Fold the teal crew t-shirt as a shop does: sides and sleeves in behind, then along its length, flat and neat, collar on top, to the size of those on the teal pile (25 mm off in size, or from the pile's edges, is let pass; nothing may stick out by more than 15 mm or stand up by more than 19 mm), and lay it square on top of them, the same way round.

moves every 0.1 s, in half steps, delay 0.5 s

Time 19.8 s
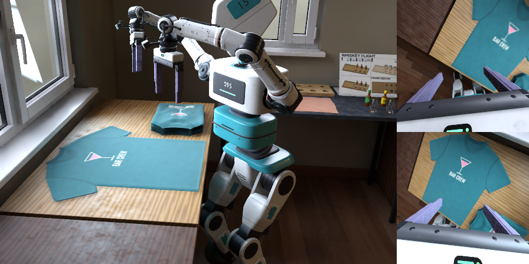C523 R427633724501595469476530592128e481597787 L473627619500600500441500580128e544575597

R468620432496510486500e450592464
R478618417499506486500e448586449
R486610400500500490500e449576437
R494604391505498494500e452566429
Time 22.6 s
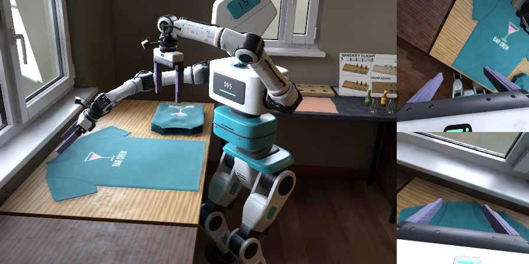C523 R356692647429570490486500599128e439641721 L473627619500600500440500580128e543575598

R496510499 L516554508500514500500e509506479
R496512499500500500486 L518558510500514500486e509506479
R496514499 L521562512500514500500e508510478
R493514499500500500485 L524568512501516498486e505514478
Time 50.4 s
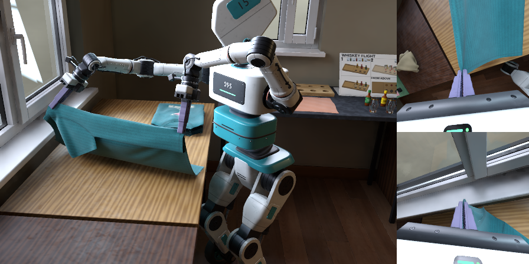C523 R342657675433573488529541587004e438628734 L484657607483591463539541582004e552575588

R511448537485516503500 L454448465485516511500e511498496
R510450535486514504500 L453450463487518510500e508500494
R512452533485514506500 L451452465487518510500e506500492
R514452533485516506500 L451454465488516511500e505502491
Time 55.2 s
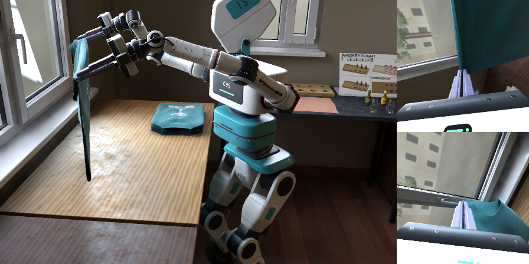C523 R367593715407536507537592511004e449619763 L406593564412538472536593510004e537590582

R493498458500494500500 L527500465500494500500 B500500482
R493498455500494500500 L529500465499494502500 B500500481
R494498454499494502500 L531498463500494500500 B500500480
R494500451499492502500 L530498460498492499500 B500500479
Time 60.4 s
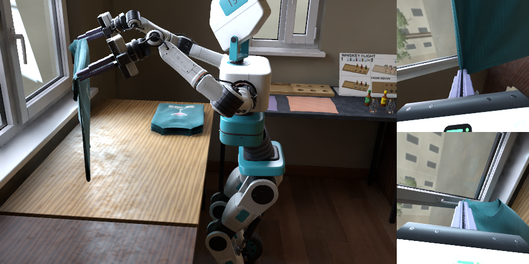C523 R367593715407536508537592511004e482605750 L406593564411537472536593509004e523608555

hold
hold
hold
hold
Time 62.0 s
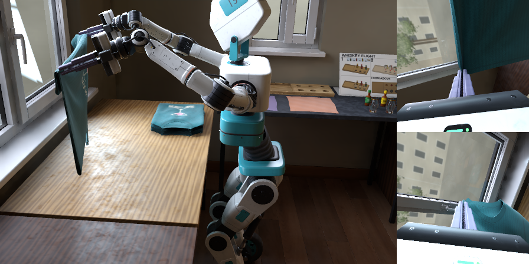C523 R368588721406529517530595506004e482604751 L390588566408532479531595505004e515603559

R501494514501510506500e504492493 L449492515499510507500
R501496514501510506500e502492491 L452494514499510507500
R500496513499510504500e503494490 L456496513501508506500
R501496511499508504500e500492490 L460496511501506506500
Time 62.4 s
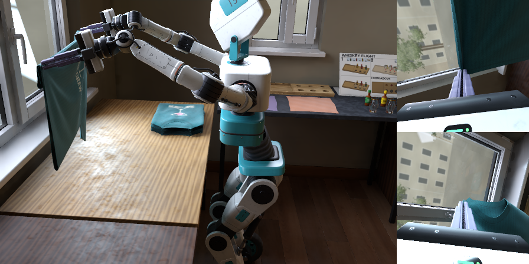C523 R368585726407524528525597502004e483601750 L376585570404526486526597501004e507600565

R501498508500508503500e503494487 L465496510499506504500
R499498507500506503500 L472496508499506504500
R501498506500506503500 L476496506499504504500
R502500507e503492497 L482500506500502503500
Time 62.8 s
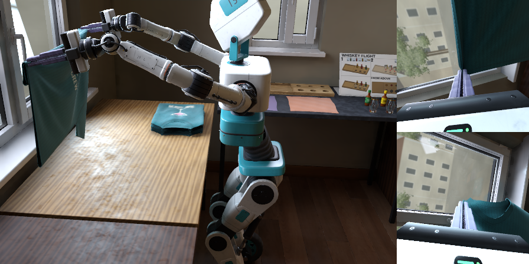C523 R368584729409519536521598500004e484599749 L364584573402521494521598500004e499599571

R507508504500502500500 L497508503500502500500
R516516500498502496500 L511514499500502497500
R520522498498500493500 L521520497499500494500
R523524498499500492500 L523524498499500492500
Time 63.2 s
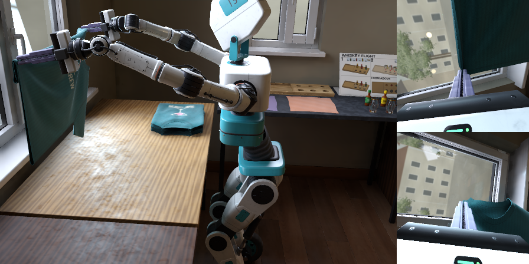C523 R368583731410517541518598499004e484598746 L356583575402519499519598499004e492600577

R524526499499500492500 L524526499499502489500
R525528498498500490500 L525530498499502489500
R527532499498500490500 L528532497499502492500
R528534497499502489500 L529532496499502492500
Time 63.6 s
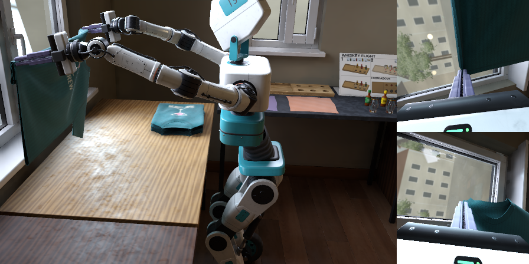C523 R370585732411518543519598498004e485597748 L355585576402519501519598498004e491601577

R531534497499502489500 L531534497500502490500e523504478
R534536497499500489500 L534538497499500489500e529504477
R534538500499500489500 L535538498499502489500e526506478
R535540498498502490500 L535540498499502489500
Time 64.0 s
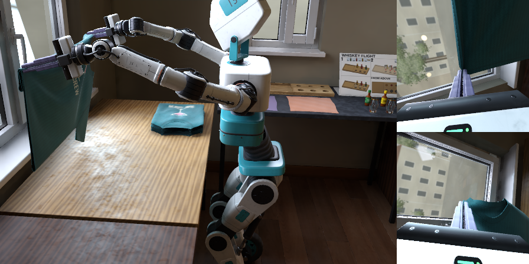C523 R375591731413524542525597498004e485597753 L360591576403526501526597497004e495602572

R537542497499502489500 L538542495499502489500
R538542495499500489500 L538542495500502487500
R539542496497500487500 L539542496500502487500
R541546498497502487500 L541544498499502489500
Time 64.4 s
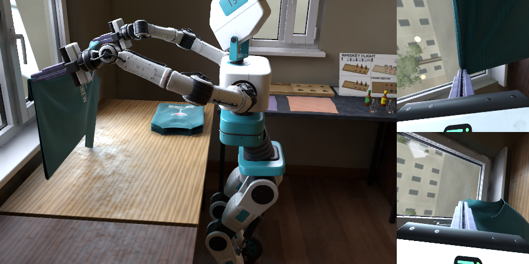C523 R382599730415531542533594497004e485598758 L367599575405533502533594497004e501604567

R541546498499502489500 L541546495499502489500
R541546495500502487500 L539546496500502487500
R539544496499502486500 L541544498500502487500
R541546498497502487500 L542544496499502489500
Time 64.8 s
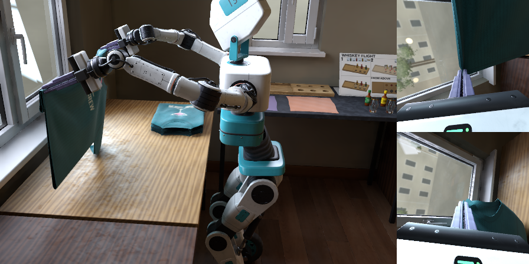C523 R390608730417538542540592497004e486600763 L376608574409541503541591496004e507607562

R542546496499500489500e505496512 L541546495499500489500
R541544495500500490500e508490509 L539546496500500490500
R541542498499502489500e505494507 L539544496500502490500
R541544498499502489500e506488505 L539544496499502489500
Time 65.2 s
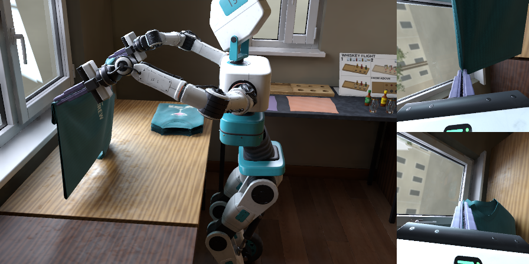C523 R400618729421545542548588496004e486602766 L385618573413548504548587495004e513612557

R538542498500502490500e510480503 L539544496500502490500
R537542497499502492500e510480500 L539542496500502490500
R536540494498500490500e510480500 L537540497500502490500
R537538497498500490500e508482499 L534538497499500492500
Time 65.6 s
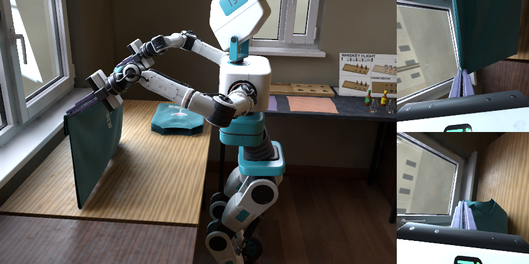C523 R409628728425551542555584495004e487602769 L394628573417555504555584495004e519617554

R533536498499502492500e504492498 L534536497501500493500
R531534497501502493500e504490495 L532536496501502493500
R531532497501500493500e505486494 L528534497501502493500
R528530497499500494500e503494497 L528530497501500493500
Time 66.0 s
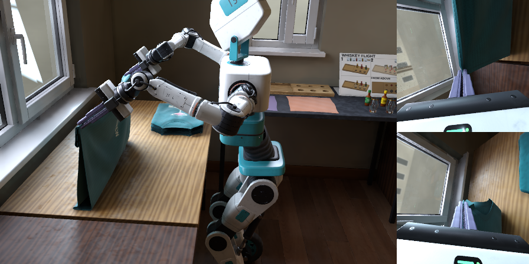C523 R417638727429556543560580494004e488598770 L403638572421561505561579494004e525623551

R525530498499502494500 L527528499499500494500
R525528498499502494500 L524526499
R523522498499500494500e500500497 L521522497501500496500
R518518500e503492497 L518520497501500496500
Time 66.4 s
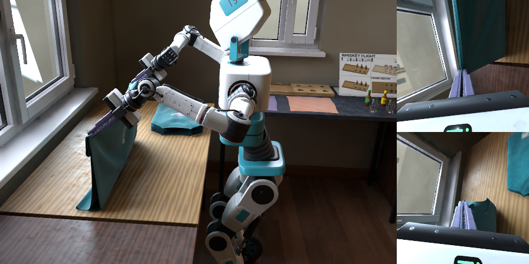C523 R425646726433561543565576494004e490595769 L410646571424565506565576494004e530628550

R510512500 L511512499
hold
R500500500
hold
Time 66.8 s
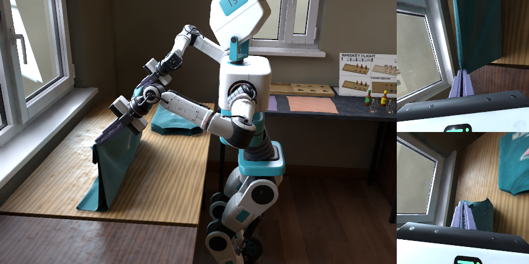C523 R431653726436563543568573493004e490595769 L416653571427568506567574494004e534632549

hold
hold
hold
R500500500501500498500
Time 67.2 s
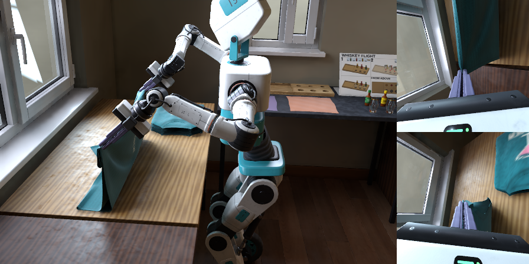C523 R433655726436564543569572494004e490595768 L419656570428569507569573494004e537634549

L500500500500502497500
hold
L500500500500500500500
hold
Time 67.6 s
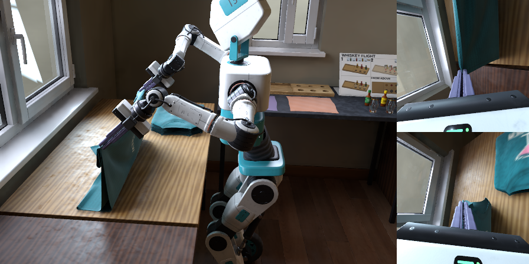C523 R433655726437564543569572493004e490594768 L419655570428569507569572494004e536634549

hold
hold
hold
hold
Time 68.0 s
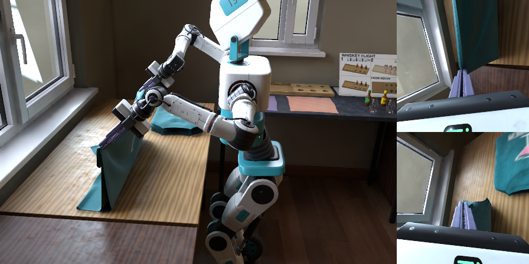C523 R433655726437564544569572494004e490594768 L419655570429570507569572493004e536633549

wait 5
R497500500 L498500499 B499500500
R494500501 L494500501 B498500500
R493500502 L492500501 B496500500
R492500501 L490498500 B495500500
R489500501 L489498501 B494500500
R486500501 L486500501 B492500500
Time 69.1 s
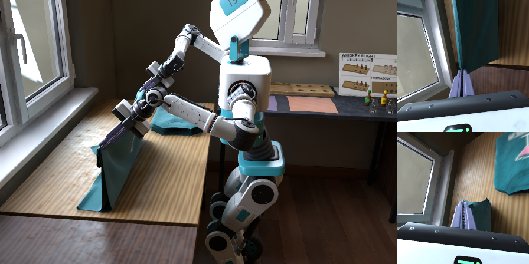C523 R433655726437564543569572494004e490594768 L419656570428569507569572494004e536634549

R483500502 L483500502 B491500500
R483498502 L483498502 B490500500
R479500503 L479500503 B489500500
R477500502 L477500502 B489500500
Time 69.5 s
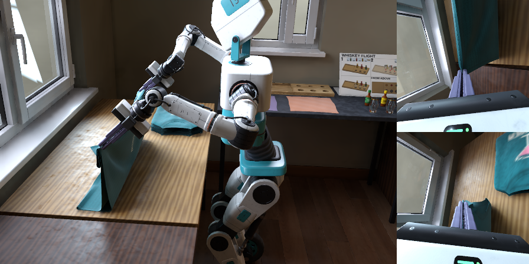C523 R433655726437564544569572494004e491595768 L419655570428569507569572494004e536632549

R475498502 L475500502 B488500500
R472500503 L473500501 B487500500
R472500503 L475500502 B486500500
R473500501 L473498504 B485500500
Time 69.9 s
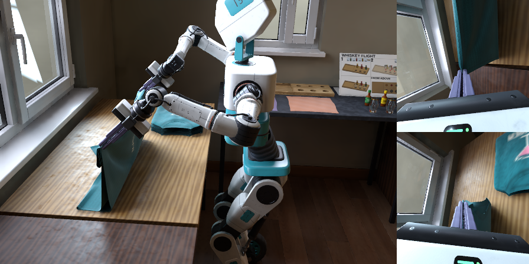C523 R434655726437564544569572494004e494595767 L419655570428569507569572494004e537630549

R472500503 L469498503 B484500500
R471500504 L469500503 B484500500
R469498503 L469500503e475474511 B484500500
R468498504 L469500503 B484500500
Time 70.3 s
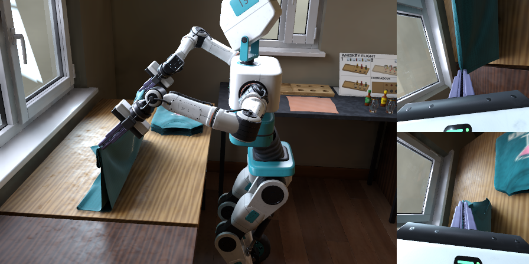C523 R433655726437564544569572494004e499597766 L419656570428570507569572494004e538626549

R468500504 L469496503 B484500500
R469500503 L469500503 B484500500
R469500503 L469500503 B484500499
R469500503 L469500503 B484500499
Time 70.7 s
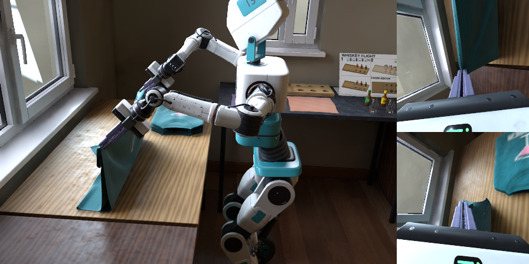C523 R434655726437564544569572494004e505598764 L419656570429570507569572494004e539622550

R469498503 L469500503 B484500500
R469498503 L470498501 B485500500
R472500503 L473498501 B485500500
R473502504 L472500503 B486500500
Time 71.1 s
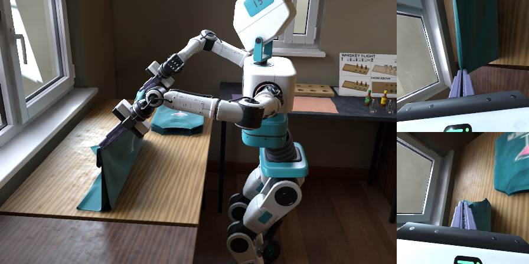C523 R434655726437564544569572494004e511600762 L419656570429570507569572494004e541618552

R475500502 L473500504 B486500500
R475498502 L475500502 B487500500
R477500502 L477500502 B488500500
R479500503 L480500502 B489500500
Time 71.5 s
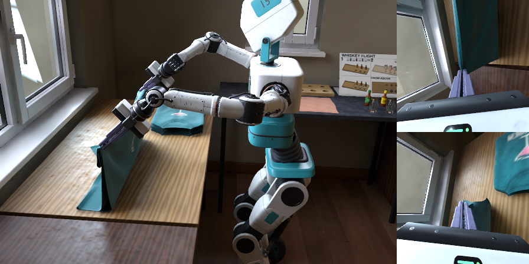C523 R434655726437564544569572494004e517602759 L419655571428569507569572494004e541615555

R480500502 L480500502 B490500500
R483500502 L483498502 B492500500
R486500501 L486500501 B493500500
R487500503 L487500503 B493500500
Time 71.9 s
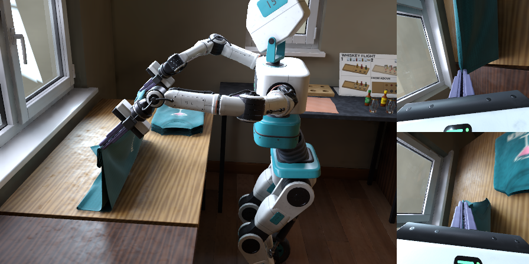C523 R434655726437564544569572494004e522603756 L419655571428569507569572494004e542614558

R492500501 L490498500 B494500500
R494498501 L493498499 B496500500
R494500501 B498500500
L497502500
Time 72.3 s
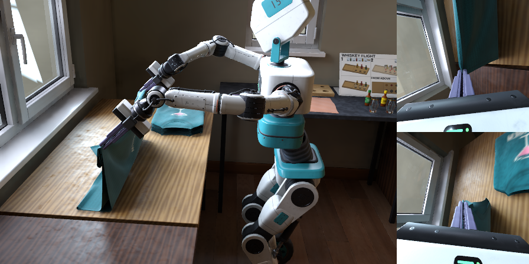C523 R434655726437564544569572494004e525605753 L419655571428569507569572494004e542613560

hold
hold
hold
hold
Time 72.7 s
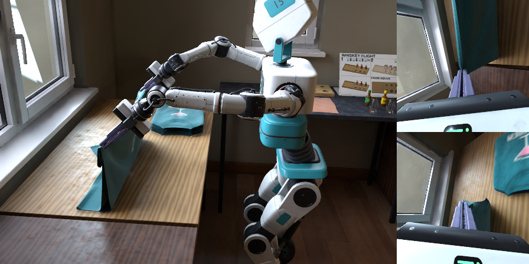C523 R434655726437564544569572494004e527605752 L419655570428569507569572494004e543613561

R506504499504504498500 L507504498
R513510500507508498500 L513510497500500497500
R517514498508510496500 L518514497498500496500
R520514498509512495500 L521514497
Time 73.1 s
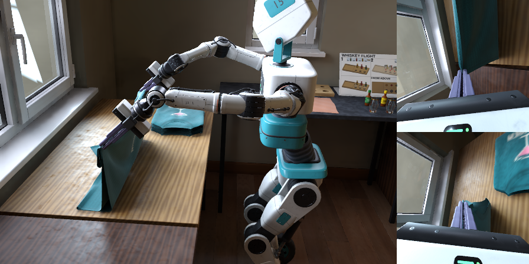C523 R434655726437564544569572494004e527606751 L419655570428569507569572494004e543613562

R523514498512512495500 L524516496500500497500
R525516498514512496500 L525518495501500496500
R528520497512512495500 L527520496499500494500
R530522499512512495500 L529522496499500494500
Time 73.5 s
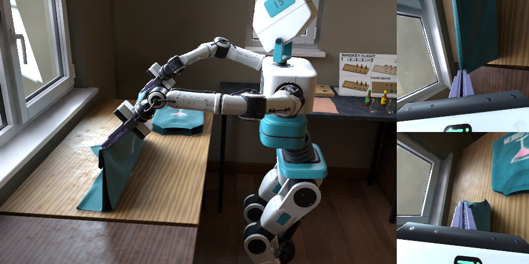C523 R436657726439563548570572494004e527606749 L421657570429570507570571493004e544614561

R533524498512512495500 L532524496499500494500
R534524497511512493500 L535526495
R535526498509510495500 L537528497499500494500
R538530498508508494500 L538530495499500494500
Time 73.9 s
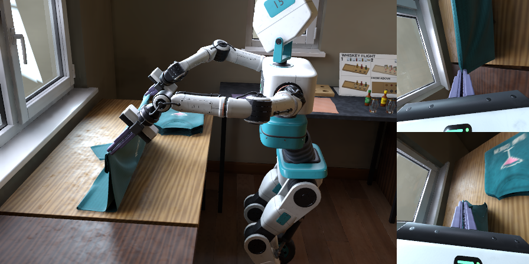C523 R441660725446560559572570494004e526608742 L426661569431572507571570493004e547615558

R541530498506506492500 L539530496499500494500
R542530496505504494500 L542532496499500494500
R544532497505504494500 L544532494501500493500
R543534499504506493500 L542534496501500493500
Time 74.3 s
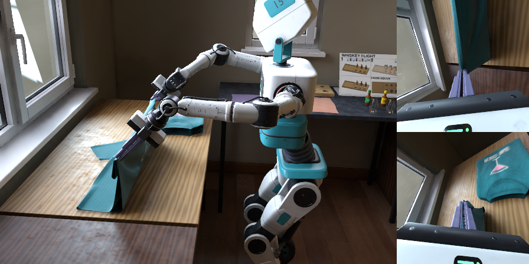C523 R448666725455557569574567493004e525612736 L434666568433574506574567493004e553617554

R541534498502504494500 L542534496499500494500
R542534496502504494500e500506497 L542534496499500494500
R542532496502504494500e502496491 L541532495499500494500
R541530495502502494500e501500493 L539532496499500494500
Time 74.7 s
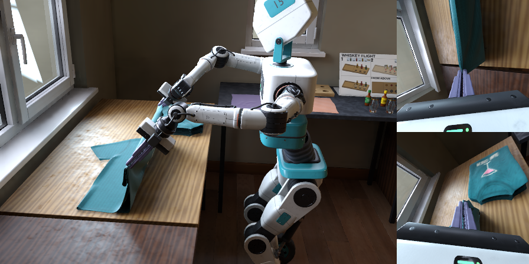C523 R458673724460555573576564494004e525614735 L443673568436577506576564493004e559621551

R538530498501502493500e500504500 L539530496499500494500
R537530499501502493500e499510502 L537528497499500494500
R534526497 L532526496499500494500
R531524497501502496500 L531526497499500494500
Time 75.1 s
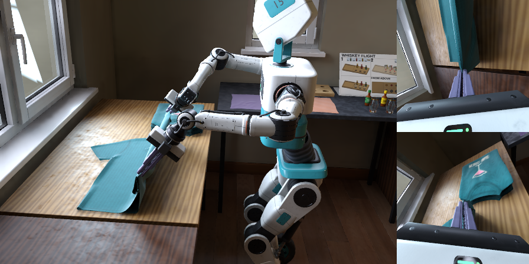C523 R467680723464555575579561493004e524616735 L452681567439579506579561493004e566625548

R527520499e501498496 L529522496
R523518498500500497500e502492491 L524518496500500497500
R514510499500500497500e502492494 L514512499
hold
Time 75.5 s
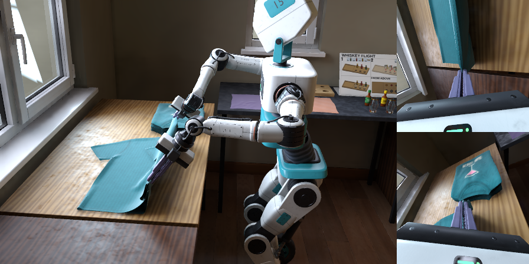C523 R476687723467556576581558493004e524617734 L461687566442581505581558492004e572629546

hold
hold
hold
hold
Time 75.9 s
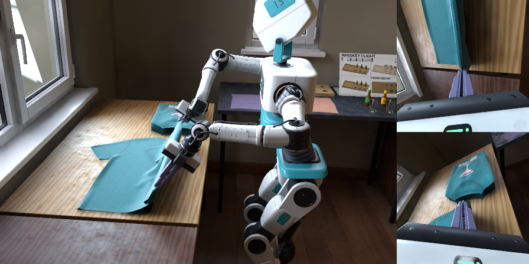C523 R481691722468556577582556493004e524617733 L466692565444583505582556492004e577632545

hold
hold
hold
hold
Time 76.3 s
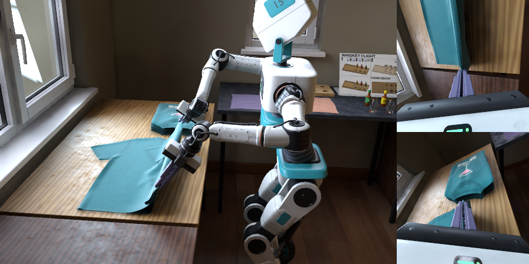C523 R481691722469556576583556492004e524617733 L467692565444583505582556492004e577632545

hold
hold
R506508499 L504508498500500497500
R511518499500500497500 L510516498
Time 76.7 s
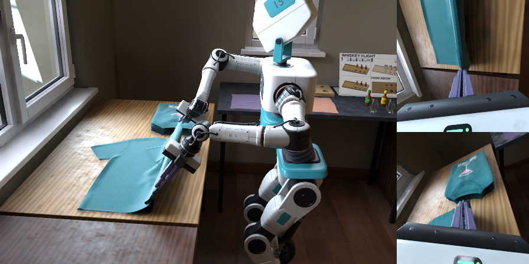C523 R481691722469556576583556492004e524617733 L467692565444583505582556492004e577632545

R514524499498500496500 L514522499498500496500
R517526498498500496500 L518524497499500494500
R521528499499500494500 L523528498499500494500
R524530496499500494500 L524530499499500494500
R527530496498500493500 L525532498499500494500
R530532499498498493500 L529532496501500493500
